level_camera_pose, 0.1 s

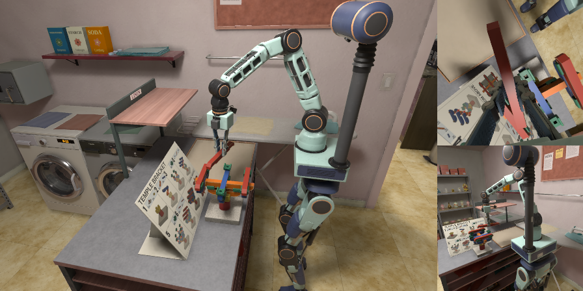R -9 588 975, -1 100 1, 88 1 -48, 19. Base. Camera 844, -2 50 87, 100 3 0
R498647494499600501588501452019 B500500500

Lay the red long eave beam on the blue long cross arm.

R499648480499600501594501466010
